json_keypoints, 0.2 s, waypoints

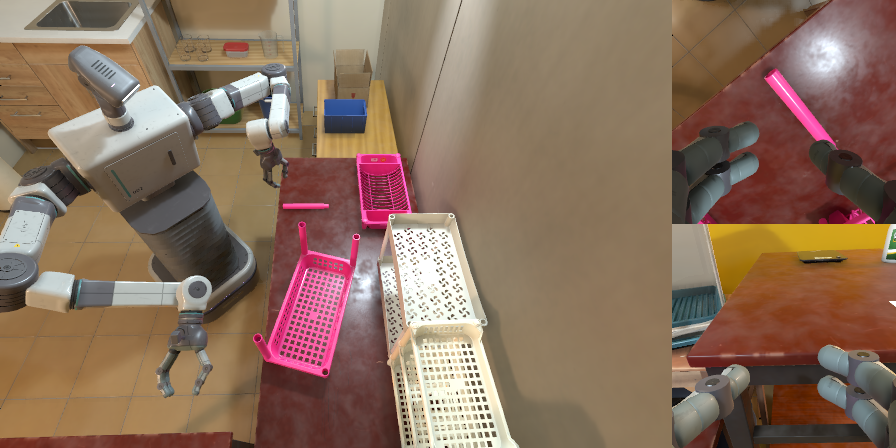R 775 -301 255, 69 -67 -26, -69 -72 1, 46, tips 0 -32 145, 12 31 147, -12 31 147. L 363 354 189, 14 14 -98, -9 99 13, 34, tips 0 26 146, 12 -25 147, -12 -25 147. Camera 1124 -161 1138, -39 44 -81, 72 69 3
{"right": {"points": [692.1, -220.1, 286.1, 798.1, -277.1, 254.3, 752.4, -324.5, 255.3], "thumb": [0.0, -32.1, 145.0], "index": [11.5, 30.9, 146.7], "middle": [-11.5, 30.7, 146.7]}, "left": {"points": [346.1, 337.6, 307.1, 360.3, 380.5, 192.8, 365.0, 327.4, 186.0], "thumb": [0.0, 25.9, 145.7], "index": [11.5, -24.9, 146.8], "middle": [-11.5, -24.9, 146.8]}}

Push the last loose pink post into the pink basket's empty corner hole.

{"right": {"points": [692.2, -220.1, 286.0, 798.2, -277.0, 254.3, 752.5, -324.4, 255.2], "thumb": [0.0, -31.6, 145.0], "index": [11.5, 30.5, 146.6], "middle": [-11.5, 30.3, 146.6]}, "left": {"points": [346.6, 337.6, 286.0, 356.3, 380.7, 171.1, 372.0, 328.9, 165.9], "thumb": [0.0, 26.2, 145.8], "index": [11.5, -25.3, 147.0], "middle": [-11.5, -25.3, 147.0]}}
